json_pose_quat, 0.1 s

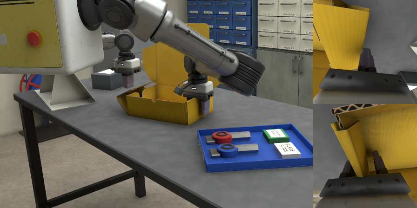R 462 -299 32, 0 0 -100, 24 97 0, 42. L 548 10 97, 0 0 -100, 26 96 0, 0. Base. Camera -908 -695 484, 89 36 -28, 36 -93 -7
{"right": {"position": [0.462, -0.299, 0.032], "rotation": [0.000, 0.118, 0.993, 0.002], "gripper": 0.042}, "left": {"position": [0.548, 0.010, 0.097], "rotation": [0.002, -0.133, -0.991, 0.000], "gripper": 0.000}, "base": [0.000, 0.000, 0.000]}

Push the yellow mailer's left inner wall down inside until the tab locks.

{"right": {"position": [0.461, -0.300, 0.026], "rotation": [0.002, 0.118, 0.993, 0.000]}, "left": {"position": [0.547, 0.002, 0.098], "gripper": 0.020}}
